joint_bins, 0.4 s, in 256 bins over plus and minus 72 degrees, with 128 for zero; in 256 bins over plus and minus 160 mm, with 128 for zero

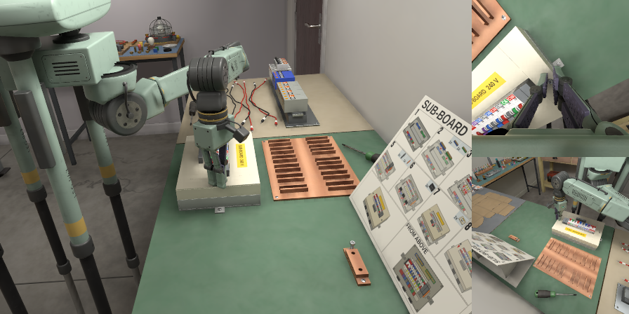R joints -42 96 69 142 -110 -97 115, 472 -141 80, 0 0 -100, -60 -80 0, 9. Torso joints 615. Base. Camera 521 -891 527, -1 88 -47, 100 -2 -6

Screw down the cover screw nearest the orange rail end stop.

131 125 127 128 128 124 194 1 128 128 128 128
